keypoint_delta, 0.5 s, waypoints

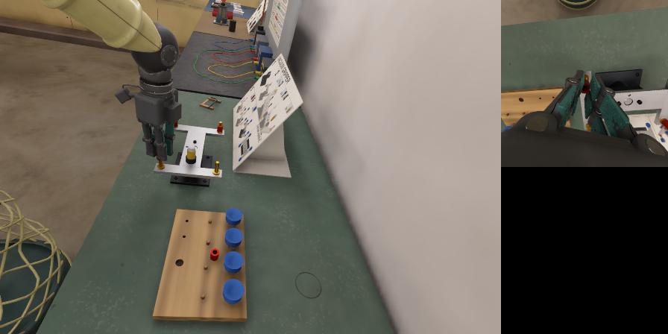R -152 397 516, 0 100 0, 33 1 94, 13. Camera 1390, 11 62 77, 99 -17 0

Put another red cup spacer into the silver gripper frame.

R500526499504500513495500489
